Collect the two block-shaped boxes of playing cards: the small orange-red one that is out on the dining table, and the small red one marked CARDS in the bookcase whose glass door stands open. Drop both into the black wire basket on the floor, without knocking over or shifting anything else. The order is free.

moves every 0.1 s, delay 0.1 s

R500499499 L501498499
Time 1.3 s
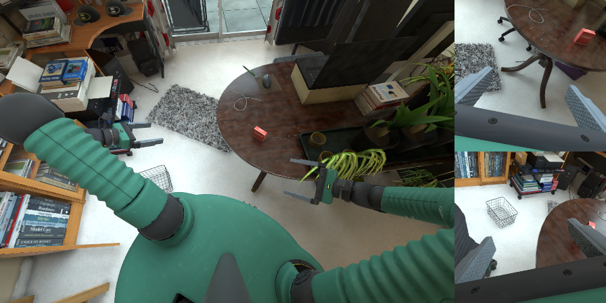C565 R559660303424550541520458588110e591555249 L423666354569556547563487423110e414564297 E525564

L506499502
L513499508499499501500
L524500516499499503500
L535501523499498504500
L542501528498498504500
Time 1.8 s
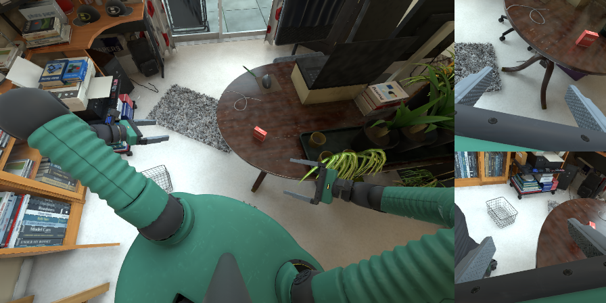C565 R559660303424550541519458588110e591555249 L431667359567558547564487424110e417563298 E525564

L546501529498498505500
L547502528498497505500
L549502525497497505497
L550501523497497505500
L552501520498497505500
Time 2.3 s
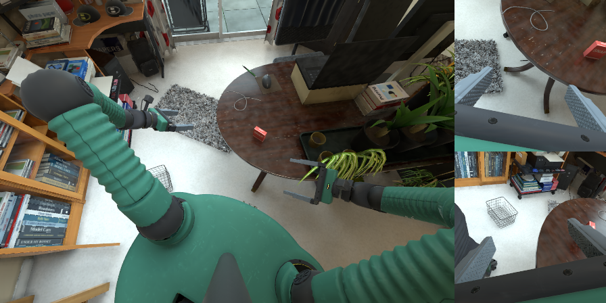C565 R559660303424550541519458588110e591555249 L455669374560565546568489428110e429558304 E525564

L553501516498497505500
L553501513498497506496
L554500510498497506500
L555500506497497505500
L555500502497497505500
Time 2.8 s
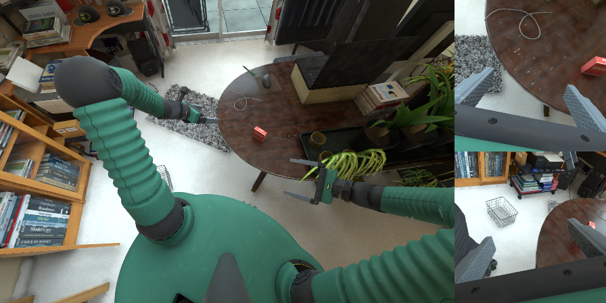C565 R559660303424550541520458588110e591555249 L482670382551573546573492432106e443555308 E525564

L555500499498498506500
L555500496498498506500
L554499492498497505497
L554499488498497505500
L553499484498498505500
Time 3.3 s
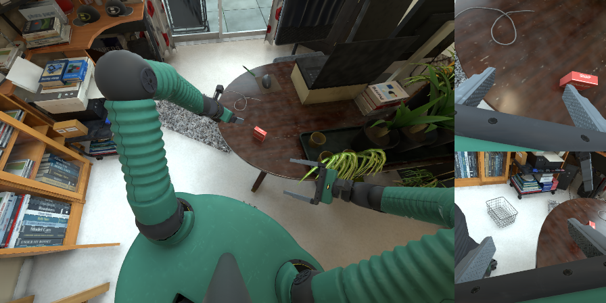C565 R559660303424550541520458588110e591555248 L511671381542579544576495435103e459554310 E525564

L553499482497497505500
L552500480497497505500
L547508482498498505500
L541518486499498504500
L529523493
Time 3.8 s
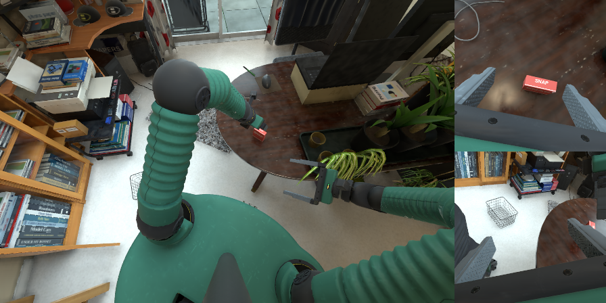C565 R559660303424550541520458588110e590555249 L537674373533585542579499439103e482555306 E525564

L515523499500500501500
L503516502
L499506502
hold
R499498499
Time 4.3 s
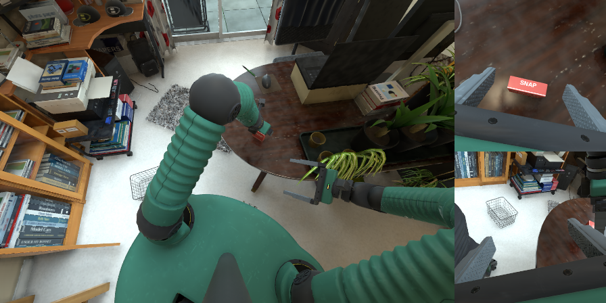C565 R559660303424550541520458588110e590555248 L543683372531585541580500439103e496561305 E525564

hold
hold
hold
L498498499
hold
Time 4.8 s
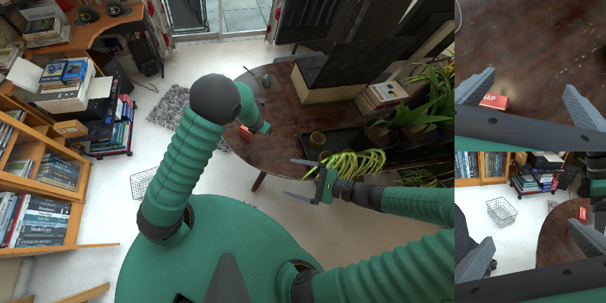C565 R559660303424550541520458588110e590555248 L543683372531585541579500439103e496561305 E525564

L498498499
hold
hold
L498499500500500500497
L491501501500502500500
L482503502500504500494
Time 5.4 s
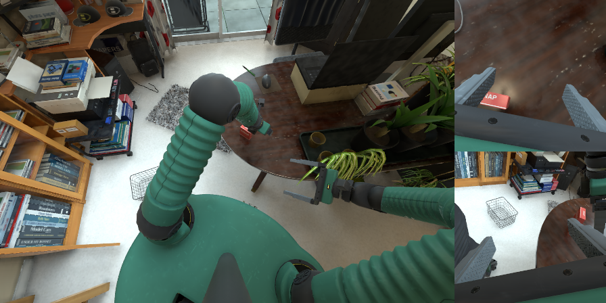C565 R559660303424550541520458588110e590555249 L542683372532585541579500439100e495561305 E525564

L470506503500507499500
L463511505500508499500
L468519506500507500500
L480526506500505500500
L493530506500503500500
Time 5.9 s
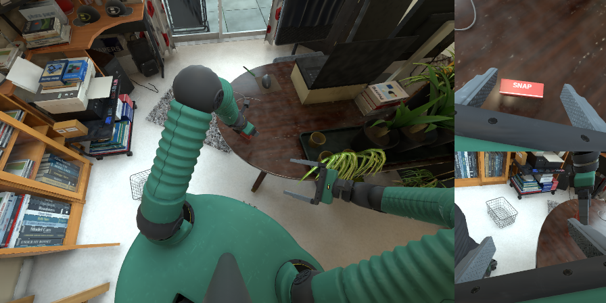C565 R559660303424550541520458588110e591555249 L529690375536585538572500430097e488563312 E525564

L501530505500501500497e511525516
L504525503500500500497e511523512
L503519502e511519508
L501510501
L500503500
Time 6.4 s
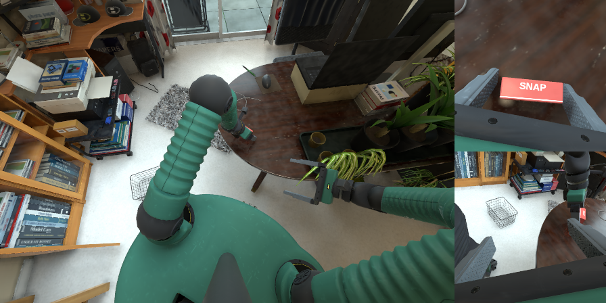C565 R559660303424550541520458588110e590555248 L529704377537586536571500429094e492574319 E525564

hold
hold
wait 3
L499498500500500500460
L499498500500500500460
L499498500500500500460
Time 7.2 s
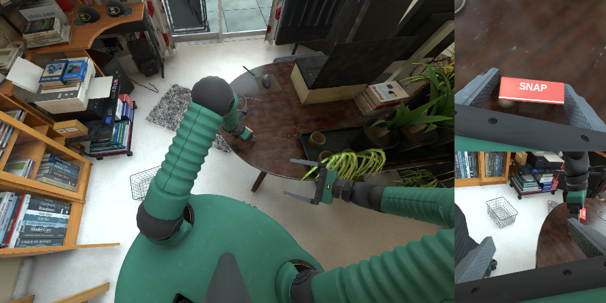C565 R559660303424550541520458588110e590555248 L529704377537585537571500429088e493575320 E525564

L500499499500500500460
L500499499500500500490
L499499499500500500490
L499495499500500500490
L499487499
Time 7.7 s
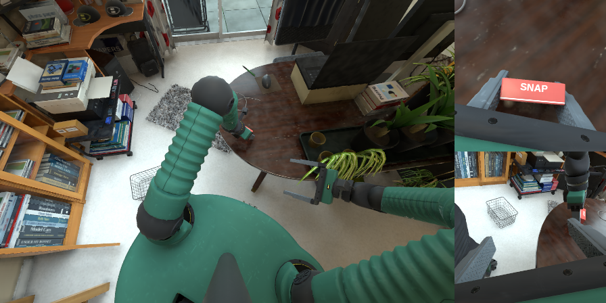C565 R559660303424550541520458588110e590555248 L529704377537586537571500429067e493575320 E525564

L500477499
L499469499
L499462499
L499459499
L499459499
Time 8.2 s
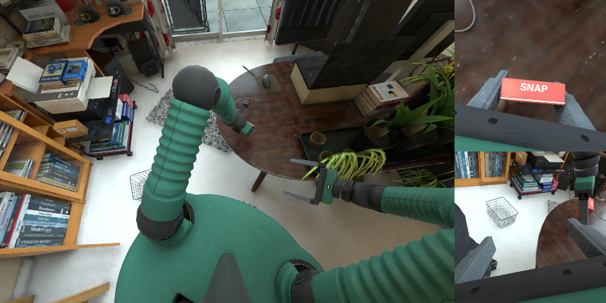C565 R559660303424550541520458588110e590555248 L529690377537585537571500429067e486566316 E525564

L499459499
L499463500
L499470500
L500482499
L500491499
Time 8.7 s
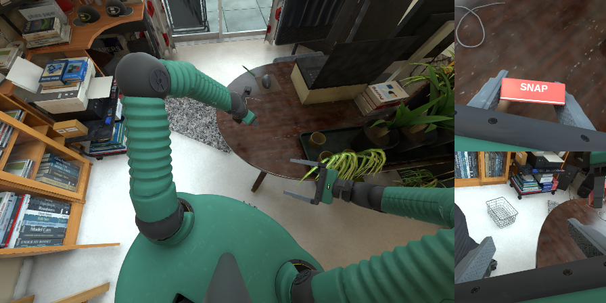C565 R559660303424550541520458588110e591555248 L529672377536586537571500429067e463559316 E525564

L500497500
hold
hold
E502498
E519481
E547452
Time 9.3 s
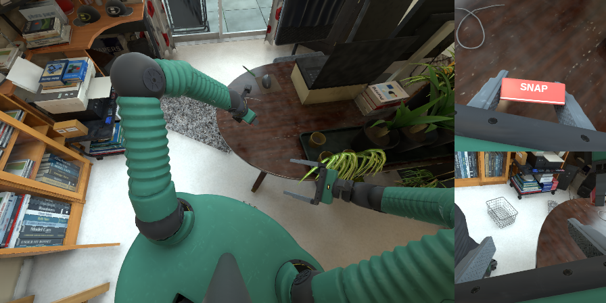C565 R559660303424550541520458588110e590555248 L529671377537586536571500429067e460559316 E525564

E575423
E590408
E583416
E556443
hold
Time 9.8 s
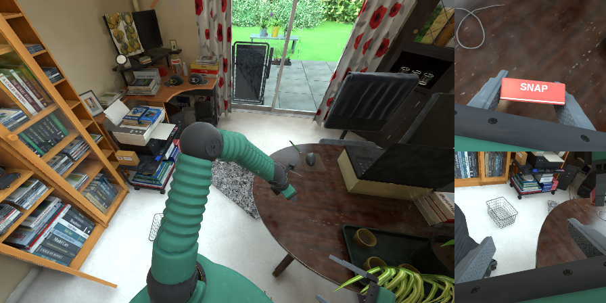C544 R579667273443550565549458576110e590562211 L577678354547586521542500409067e491566320 E546543

hold
hold
hold
hold
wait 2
B499504502
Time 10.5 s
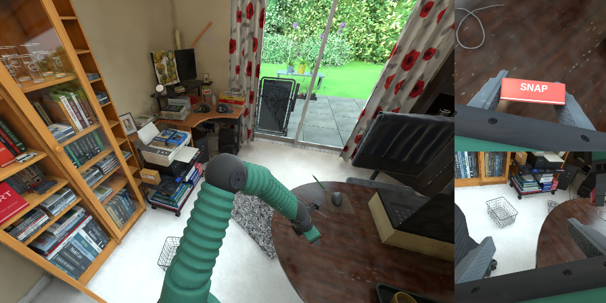C538 R583669264449550570556458571110e588564202 L589680344549586517532500405067e500568319 E552537

B496512505
B493521508
B490530512
B487538515
B484545518
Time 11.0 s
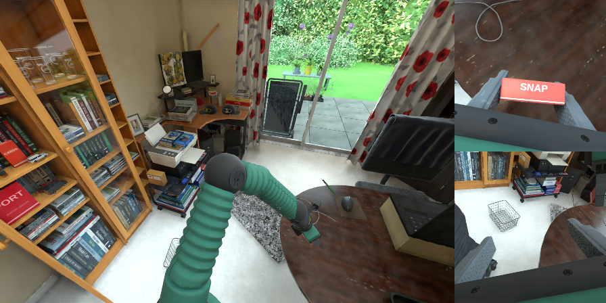C538 R582669265449550570556458571110e587564202 L588680346549586517532500405067e500568320 E552537

B481550521
B479555524
B478560525
B478563526
B477564527
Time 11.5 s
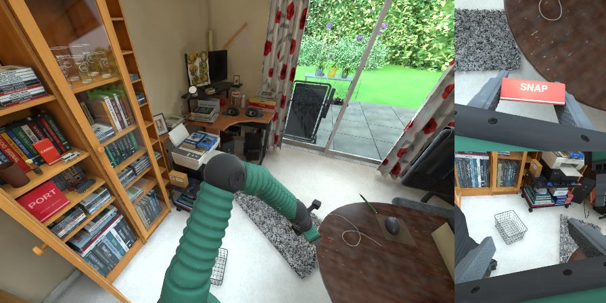C538 R583669265449550570556458571110e589564200 L588680345549586517532500405067e503568318 E552537

B476564527
B477563526
B478561525
B479557524
B481553522
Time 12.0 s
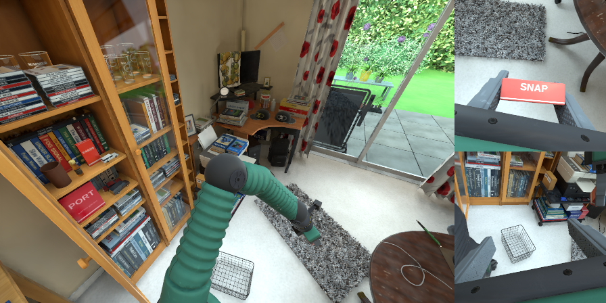C538 R584669264449550570556458571110e591564198 L589680344549585517532500405067e504568317 E552537

B483547520
L501498497 B486540517
B489532513
B492523510
B495514506
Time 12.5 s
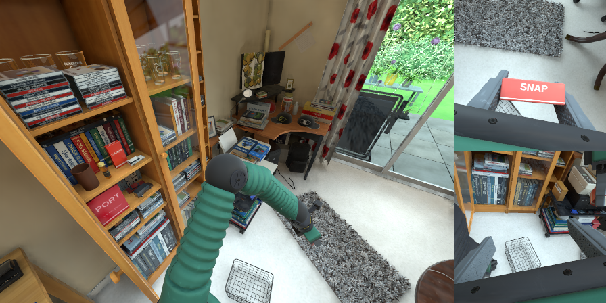C538 R584669263450551570556458571110e591564199 L590680343549585516532499405067e504568317 E552537

B498506503
hold
hold
hold
hold
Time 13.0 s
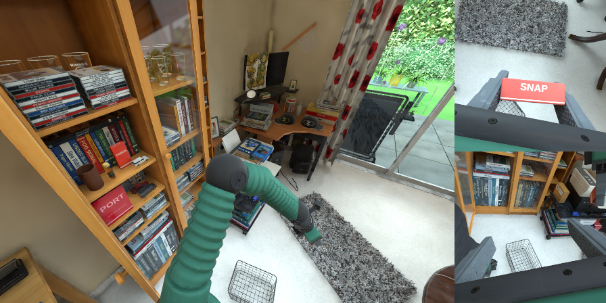C538 R584669264449550570556458571110e588564201 L589680344549586517532500405067e500568319 E552537

hold
L497507501500503499500
L495517501500508499500
L491530502500513498500
L486539503500516498500
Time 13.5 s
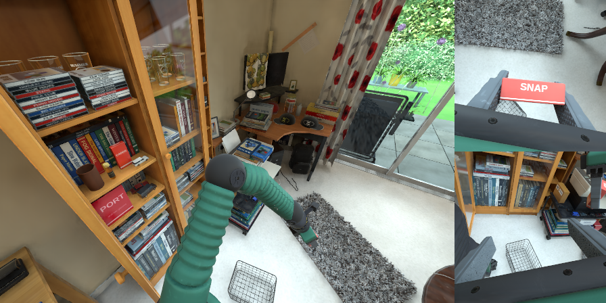C538 R583669264449550570556458571110e588564202 L588686345551585513525500403066e500570322 E552537

L481545503500518497500
L478547502500519497500
L475548500500519497500
L473546499500519497500
L472544497500519497500
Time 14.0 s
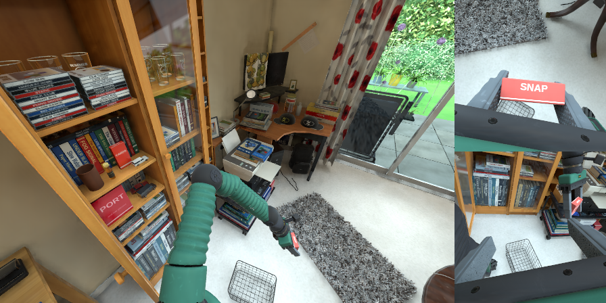C538 R583669264449550570556458571110e588564201 L578711346555583495492500400066e485596342 E552537

L472541495500518497500
L477533495499514498500
L484522496500510498500
L491511497
hold
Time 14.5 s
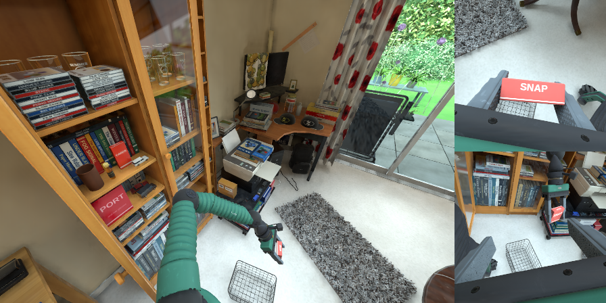C538 R584669264449550570556458571110e588564201 L567728344556580481468500405066e464630347 E552537

L499499498500501501500
hold
L500498499
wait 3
L500498499
hold
hold
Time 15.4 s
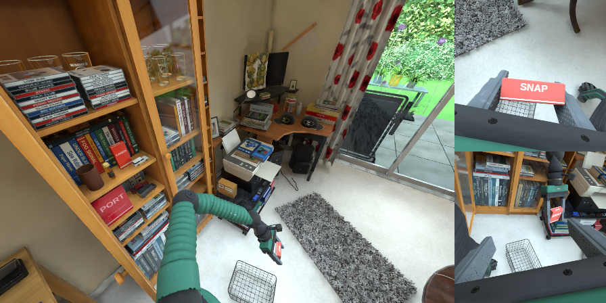C538 R584669264449550570556458571110e588564201 L566729344555581480467500406067e463631347 E552537

L500498499
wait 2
R500500499
R500502499 L500501499
R500505499e500507500 L500504499e502505500
R500508499e499511500 L500508499e501509500
R499511499e498514500 L499511499e500513500
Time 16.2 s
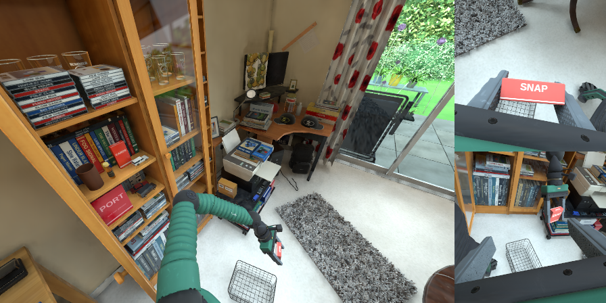C538 R584669264449550570556458571110e589563201 L566729344555581480467500406067e464630347 E552537

R499514499e500516500 L499514499e500516500
R499518499e501520500 L499518499e500520500
R500521499e502523501 L500521499e501523500
R500524499e503525501 L500523499e501525500
R500526499e504526501 L500524500e501525500
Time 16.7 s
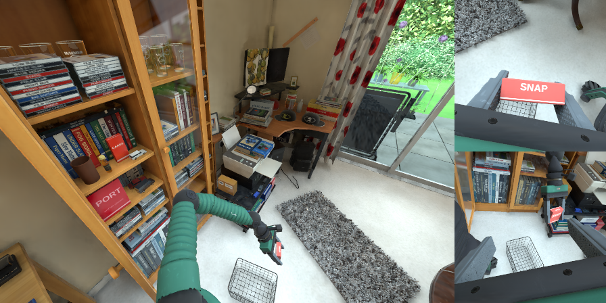C538 R584670264449550570556458571110e589563201 L566730344555581480467500406066e464630347 E552537

R500524498e503524500 L500523500e501524500
R500520498e501522500 L500520499e501522500
R499518499e500521500 L500518499e500520500
R499519499e500521501 L499518499e500520500
R500520499e501522501 L499519500e500521500
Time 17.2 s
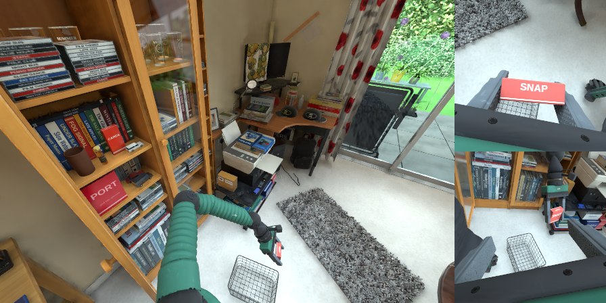C538 R584671264449550570556458571110e590564201 L566730344555581480467500406066e464631347 E552537

R500519499e500521500 L500519500e500521500
R500520499e500521500 L500519499e500522500
R499519499e500521500 L500518499e500521500
R499519499e500521500 L499518499e500520500
R500520499e500522501 L500520500e501521500
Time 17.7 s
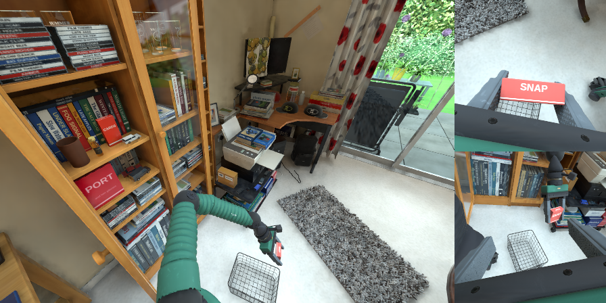C538 R584671264449550570556458571110e590564202 L566730344555581480467500406066e464631347 E552537

R500522499e501523501 L500522499e501523500
R500521499e501523500 L500521499e500523500
R500519499e500521500 L499519499e500521500
R499519499e500521500 L499518500e500520500
R499519499e500521500 L500518500e500521500
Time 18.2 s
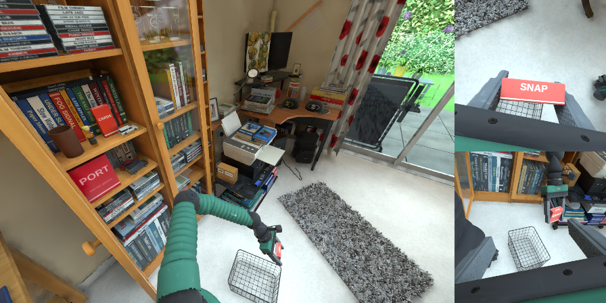C538 R584671264449550570556458571110e590564202 L566731344555581480467500406066e464631347 E552537

R500519499e500521500 L500518499e500521500
R500519499e500521501 L500519499e500521500
R500521499e501522501 L500520500e500522500
R499521500e501522500 L500520500e500522500
R500520500e500522500 L500519499e500521500
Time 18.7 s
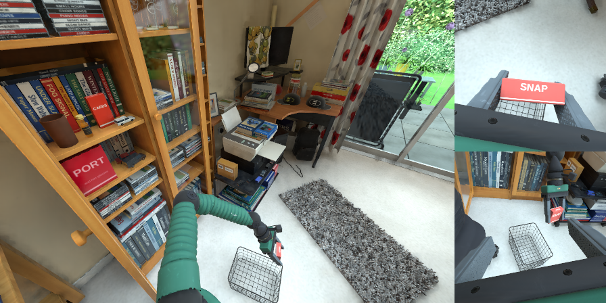C538 R584671264449550570556458571110e590564202 L566731344555581480467500406066e464631347 E552537

R500520499e500522500 L499520499e500522500
R500520499e500522500 L499519499e500522500
R499520499e500522500 L500520500e500522500
R499521499e501522501 L500520500e501522500
R500520499e500521501 L500519500e500521500
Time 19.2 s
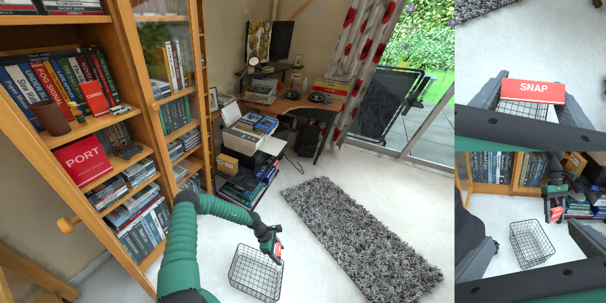C538 R584671264449550570556458571110e589564202 L566730344555581480467500406066e464630347 E552537

R500519499e500521500 L500519499e500521500
R500519499e500521500 L500519499e500521500
R500519499e500521500 L500519499e500521500
R500520500e501522500 L500519500e500521500
R500521500e501522500 L500520500e500521500
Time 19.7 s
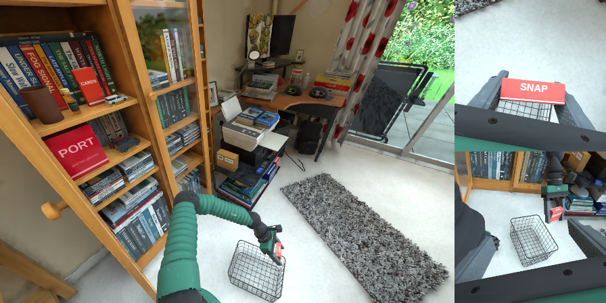C538 R584670264449550570556458571110e589564202 L566730344555581480467500406066e464631347 E552537

R500520499e500522501 L499519500e500521500
R499520499e500522501 L499519499e500521500
R499520499e500522500 L500520499e500522500
R500521499e501522500 L500521500e500523500
R500519499e500521500 L500519500e500521500
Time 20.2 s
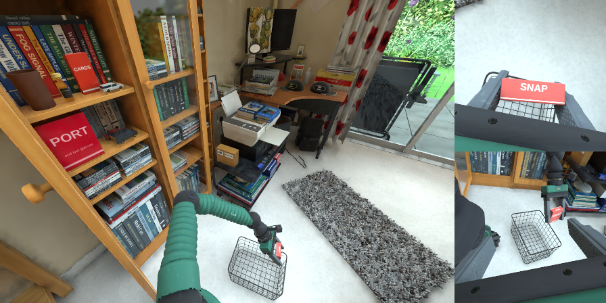C538 R584671264449550570556458571110e589564202 L566730344555581480467500406066e464630347 E552537

R500516500e498519500 L500515500e500518500
R500513500e496517500 L500512499e499516500
R500510499e497513500 L500509500e499513500
R499507499e499509500 L500506500e500509500
R499504499 L500503499e500504500
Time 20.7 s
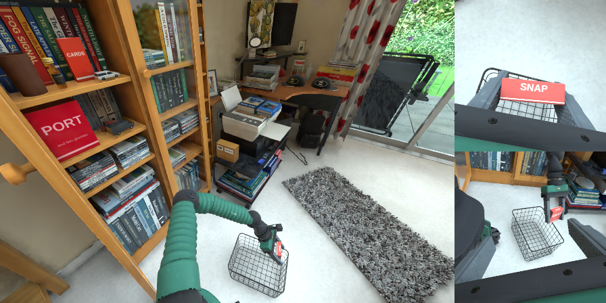C538 R584669264449550570556458571110e588563202 L567728344555581480467500406066e464630347 E552537

Le500501500
hold
hold
R500501500 L500501500
R500508500e501509500 L500507500e500510500
R500516499e501518500 L500516500e499518500
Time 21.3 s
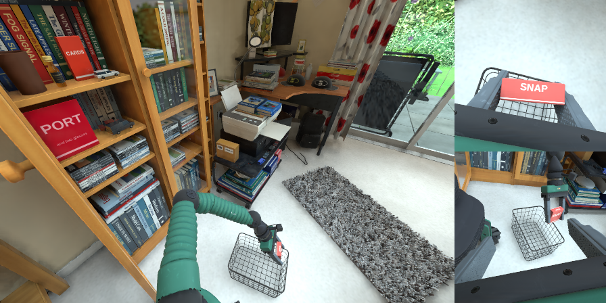C538 R584669264449550570556458571110e588564202 L567729344555581480467500406066e464630347 E552537

R500523499e502524500 L500523500e500524500
R500525499e504525501 L499525500e500526500
R500524500e503524501 L499523499e500524500
R500521500e501522500 L500520500e500521500
R499516499e497519500 L500515500e500518500
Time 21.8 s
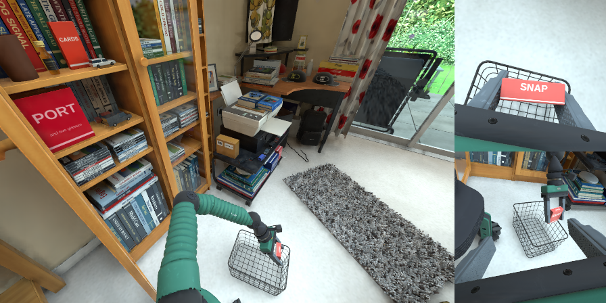C538 R584671264449550570556458571110e590565202 L566730344555581480467500406066e464632347 E552537

R500508499e495512500 L500507500e499511500
hold
hold
hold
hold
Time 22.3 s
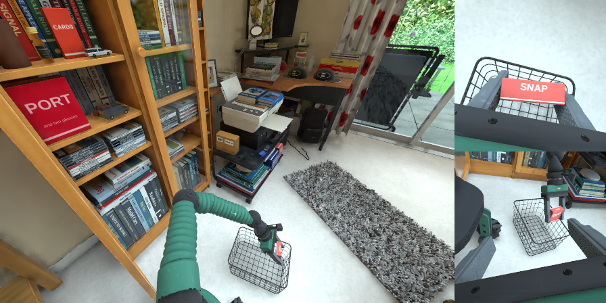C538 R584669264449550570556458571110e588564202 L566728344555581480467500406066e464630347 E552537

hold
L500508500
L500518500
L500531501
L499540501501499500500
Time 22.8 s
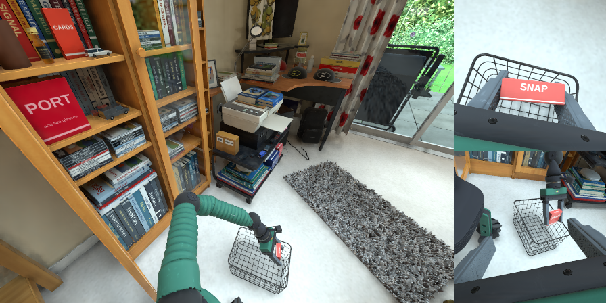C538 R584669264449550570556458571110e588564202 L567734344555581480466499406066e465634347 E552537

L499547501
L499549502
L499549502
L499547501
L500543501
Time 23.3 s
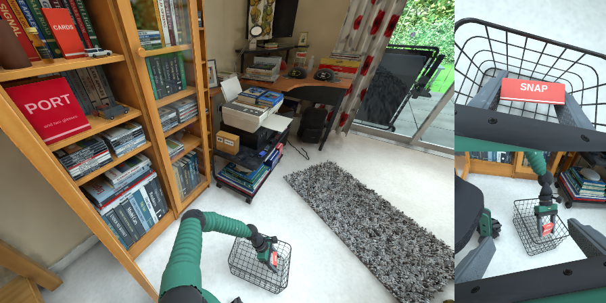C538 R584669264449550570556458571110e588564202 L566759345555581480467499406066e469654342 E552537

L500539502
L499532502
L499523501501500500522
L500511501
L500503500
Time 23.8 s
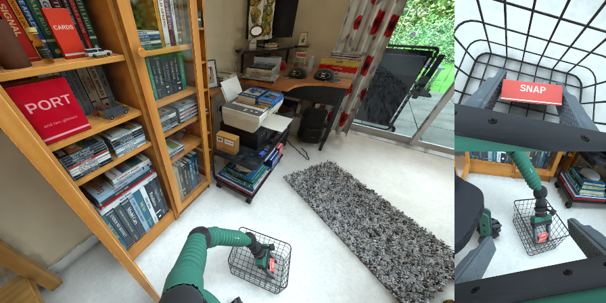C538 R584669264449550570556458571110e588564202 L566777345555581480467500406079e474670333 E552537

hold
hold
hold
hold
hold
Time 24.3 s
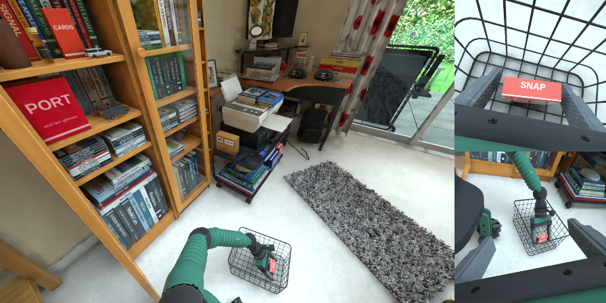C538 R584669264449550570556458571110e588564202 L566777345555581481467500406088e475671333 E552537

hold
R499497500 L500497500
R499493500e500495500 L500493500e501493501
R500487499e501488500 L500487500e502487500
R500481499e502482500 L500481500e502482499
